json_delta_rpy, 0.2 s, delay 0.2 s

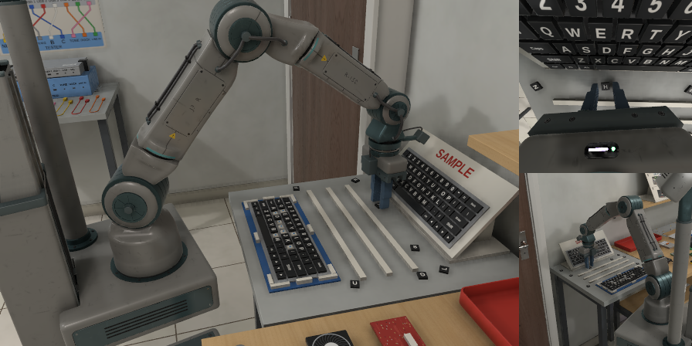R 573 -135 19, 1 0 -100, -15 -99 0, 26. Base. Camera -25 -799 518, 37 82 -44, 90 -43 -5

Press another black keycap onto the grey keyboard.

{}
